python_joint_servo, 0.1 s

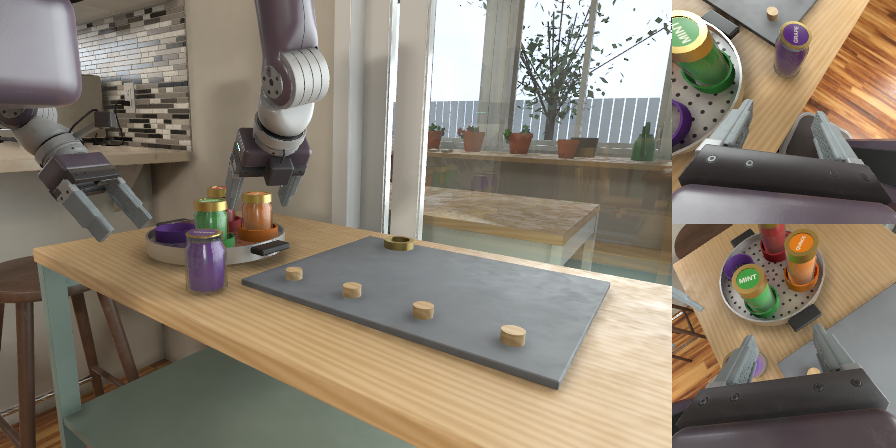R joints 5 20 71 76 102 38 20, 446 -85 132, 35 58 -74, 85 -53 -1, 74. L joints 9 39 53 105 -65 -48 159, 321 77 91, 21 -65 -73, -95 -32 1, 79. Torso joints 786. Base. Camera -83 -546 245, 83 51 -22, 52 -85 2
right.servo_j([0.080, 0.341, 1.236, 1.331, 1.772, 0.664, 0.355])
right.gripper.move(0.074)
left.servo_j([0.157, 0.679, 0.918, 1.828, -1.142, -0.836, 2.774])
left.gripper.move(0.079)
torso.move(0.786)
base.move(0.000, 0.000, 0.000)

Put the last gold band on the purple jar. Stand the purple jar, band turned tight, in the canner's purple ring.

right.servo_j([0.105, 0.466, 1.114, 1.232, 1.768, 0.599, 0.504])
left.servo_j([0.161, 0.743, 0.924, 1.778, -1.168, -0.909, 2.774])
